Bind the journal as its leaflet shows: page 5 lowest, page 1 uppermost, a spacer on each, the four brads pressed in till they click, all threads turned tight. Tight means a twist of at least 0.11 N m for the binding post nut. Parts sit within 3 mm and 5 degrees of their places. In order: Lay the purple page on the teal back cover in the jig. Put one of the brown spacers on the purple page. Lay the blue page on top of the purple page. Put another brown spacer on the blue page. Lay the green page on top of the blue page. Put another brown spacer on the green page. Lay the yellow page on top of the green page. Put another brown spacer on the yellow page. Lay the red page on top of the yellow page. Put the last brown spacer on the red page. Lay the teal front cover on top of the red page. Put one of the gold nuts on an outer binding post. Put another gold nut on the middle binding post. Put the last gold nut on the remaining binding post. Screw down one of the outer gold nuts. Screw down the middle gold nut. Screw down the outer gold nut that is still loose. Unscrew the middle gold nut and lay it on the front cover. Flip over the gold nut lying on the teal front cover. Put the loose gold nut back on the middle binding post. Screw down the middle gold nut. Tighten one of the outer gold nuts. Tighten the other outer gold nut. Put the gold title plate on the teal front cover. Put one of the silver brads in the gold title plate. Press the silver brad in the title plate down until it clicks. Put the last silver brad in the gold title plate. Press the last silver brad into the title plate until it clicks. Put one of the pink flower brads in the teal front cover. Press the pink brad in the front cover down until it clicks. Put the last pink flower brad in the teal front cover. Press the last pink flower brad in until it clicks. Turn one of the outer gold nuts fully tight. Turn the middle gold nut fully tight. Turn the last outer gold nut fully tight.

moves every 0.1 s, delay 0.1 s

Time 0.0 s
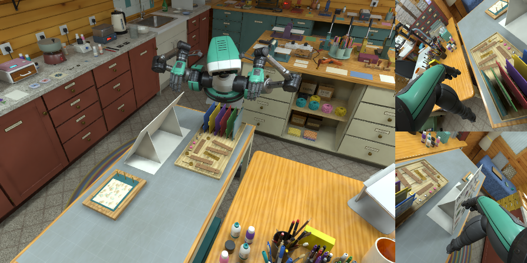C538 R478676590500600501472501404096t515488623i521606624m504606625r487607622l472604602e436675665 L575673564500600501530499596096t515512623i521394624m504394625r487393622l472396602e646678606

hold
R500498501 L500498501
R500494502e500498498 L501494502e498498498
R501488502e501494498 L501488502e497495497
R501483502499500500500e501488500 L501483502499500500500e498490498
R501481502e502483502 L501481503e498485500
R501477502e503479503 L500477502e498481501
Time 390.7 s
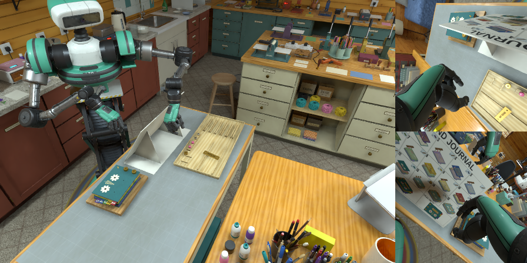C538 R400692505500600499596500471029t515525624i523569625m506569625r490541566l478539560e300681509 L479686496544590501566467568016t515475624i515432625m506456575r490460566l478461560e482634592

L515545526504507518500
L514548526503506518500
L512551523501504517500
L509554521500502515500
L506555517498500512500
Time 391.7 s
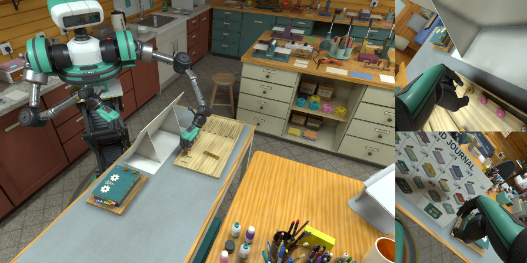C538 R400692505500600499596500471029t515525624i523569625m506569625r490541566l478539560e300681509 L487728514500600500580500560016t515475624i515432625m506456575r490460566l478461560e480644594

hold
hold
L498511499
L496521498
L495523498
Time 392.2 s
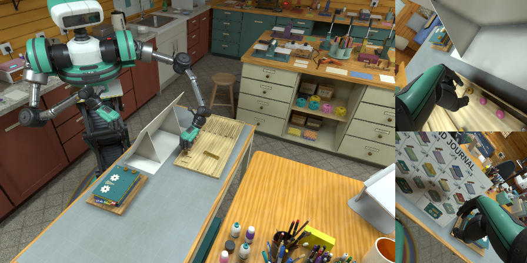C538 R400692505500600499596500471029t515525624i523569625m506569625r490541566l478539560e300681509 L486731514500600500580500560016t515475624i515432625m506456575r490460566l478461560e480645594

L497518499
L499515500
L500513500
L500508500
L500504500
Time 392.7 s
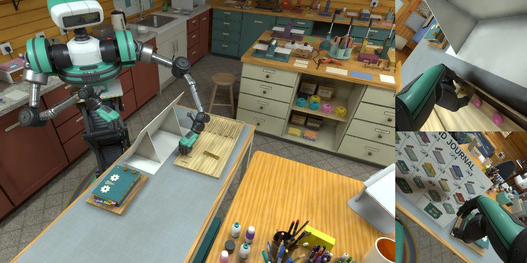C538 R400692505500600499596500471029t515525624i523569625m506569625r490541566l478539560e300681509 L485738513500600500580500560016t515475624i516433625m506456575r490460566l478461560e478650591

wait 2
L501503501i499498501
Lt500497500i499501501
L501502501t501495500i500504500
Lt500495500i500506500
Lt500495500i500507500
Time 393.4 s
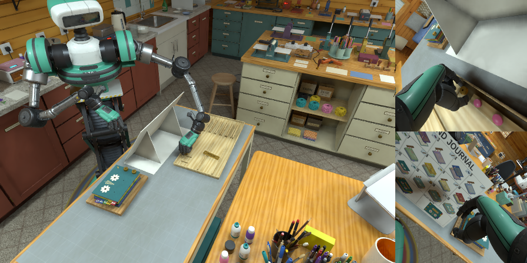C538 R400692505500600499596500471029t515525624i523569625m506569625r490541566l478539560e300681509 L485738514500600499580501560013t515472624i515433626m506456575r490460566l478461560e478650591

Lt500496500i501507500
Lt500498500
Lt500495498i501508497m500500499r500499499l501500499
L501504501t501490497i502513496m500500497r500500497l501500497
Lt501485495i502516494
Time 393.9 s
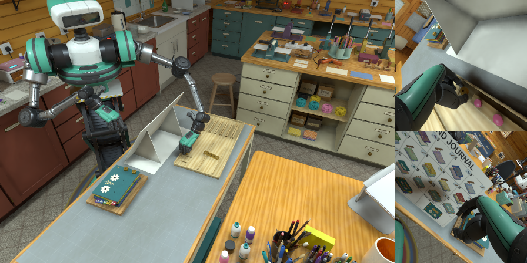C538 R400692505500600499596500471029t515525624i523569625m506569625r490541566l478539560e300681509 L485738514500600499580500560008t515469625i515437626m506456574r490460566l479461560e478650591

Li502514495m500500497r500500497l501500497
Li503515495m500500497r500500497l501500498
Lt502486496m500500497r500500497l500500498
Lm500500497r500500497l500500498
hold
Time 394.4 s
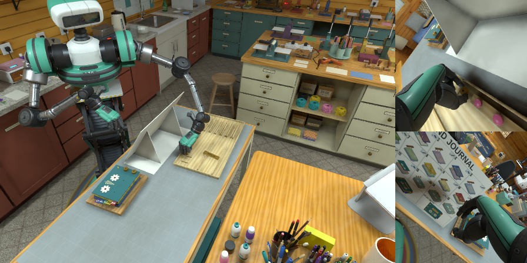C538 R400692505500600499596500471029t515525624i523569625m506569625r490541566l478539560e300681509 L485738514500600499580500560006t515468624i516438626m506456570r490460561l479460555e478650591

R493502491500503500500 L500498501m500500497r500499497l500499498
R479503476500507499500 L500488501
R468503463499511499500 L500474498501500500500m500500497r500499498l500499498
R463504459499512499500 L498462494501499501500
R463503458499512499500 L494456485502498502500m500500497r500499499l500499498
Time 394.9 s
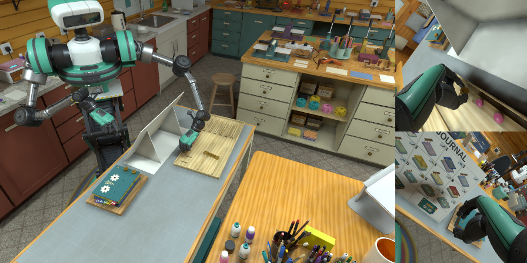C538 R394692497501600498593499464029t515525624i523569625m506569625r490541566l478539560e293680510 L485733514500600500580500560007t515469624i517439626m506456566r490460558l478459553e479647593

R464504458499512498500 L490457474504496504500
R465504458499512498500 L487459465505495505500e501494479
R465504458499512499500 L484461460506494506500i501514495m500499499r500499499
R464504458499512499500 L482463459506493506500
R464504458499512499500 L480466458506493506500
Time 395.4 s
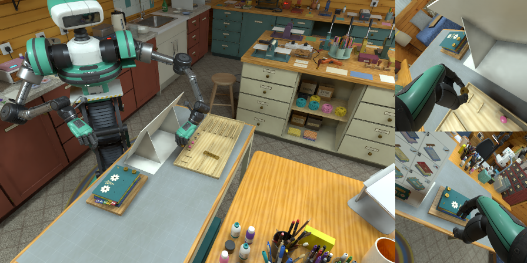C538 R376694476503600497583496445029t515525624i523569625m506569625r490541566l478539560e277676512 L480712501493600506576501565007t515469624i516439626m506456563r490458557l478458551e480643587

R464504459499512499500 L479467458506492505500
R464504459499512499500 L477469457506491505500
R464504459499512499500 L476471457505489504500
R465504459499512499500 L473473457505489504500
R465503459498513499500 L471474458505488503500e488491468
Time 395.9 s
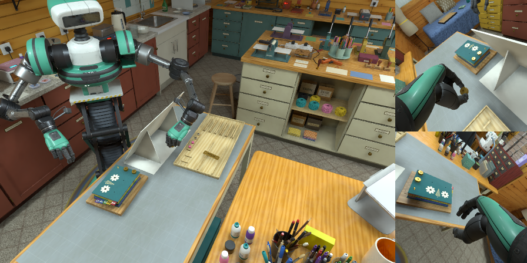C538 R359695454504600495570494429029t515525624i523569625m506569625r490541566l478539560e268672514 L469695480482597515566500575007t515469624i515439625m506455562r490458556l478458551e476643569

R465503458498513499500 L468476459505487503500e488488470
R472503467499510499500 L465478461504485501500
R485502483 L461481464504484500500
R496501496 L456485468503483499500
L452491473502481498500
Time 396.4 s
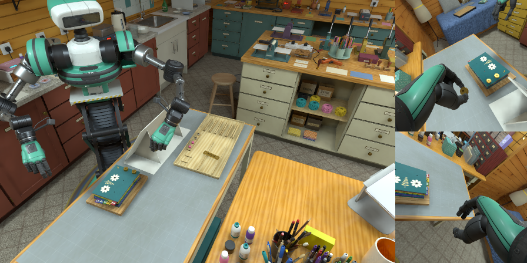C538 R345696437505600493556492418029t515525624i523569625m506569625r490541566l478539560e265670513 L453683460475595519547495588007t515469624i515439625m506455562r490458556l478458551e470639554

L449499481500481496500
L446508490498483493500e499493497
L447518501497486492500e500495499
L450526510496489491500e501499502
L457534517495492491500e500505501
